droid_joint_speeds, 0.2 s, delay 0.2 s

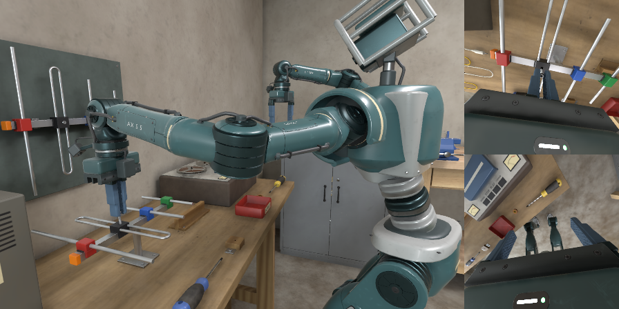R joints 121 24 -97 85 -62 98 -118, 457 -85 305, 0 0 -100, 0 -100 0, 110. L joints -38 86 50 76 84 -101 9, 331 645 149, 0 -1 -100, 44 -90 0, 8. Torso joints 377. Base. Camera -249 823 366, 74 -65 -18, -67 -75 -2

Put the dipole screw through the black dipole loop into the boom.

[0.00, 0.00, 0.00, 0.00, 0.00, 0.00, 0.00, 0.00, -0.01, 0.03, -0.02, -0.04, 0.03, 0.03, -0.01, 1.00, 0.000, 0.000, 0.000, 0.00]
